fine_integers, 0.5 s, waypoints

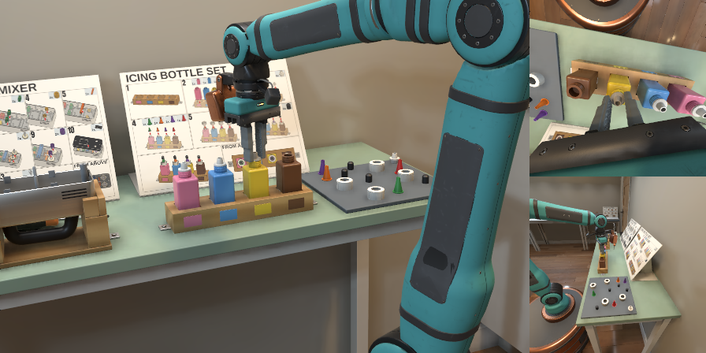R 490 -28 129, 0 0 -100, 0 100 0, 23. Camera -494 848 506, 70 -64 -31, -68 -73 -4
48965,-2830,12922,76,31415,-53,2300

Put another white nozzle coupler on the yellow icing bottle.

48959,-2830,12712,76,31408,-53,3300
